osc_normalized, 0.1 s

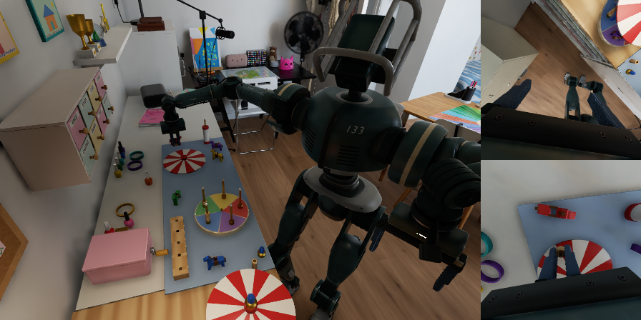R 240 -723 60, -2 0 -100, -91 40 2, 15. L 344 303 268, 0 0 -100, 0 -100 0, 110. Base. Camera 795 296 744, -57 -58 -58, -71 70 -1

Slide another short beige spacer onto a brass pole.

[0.020, 0.128, 0.060, 0.000, 0.000, 0.000, 1.00, 0.000, 0.000, 0.000, 0.000, 0.000, 0.000, -1.00, 0.000, 0.000, 0.000]
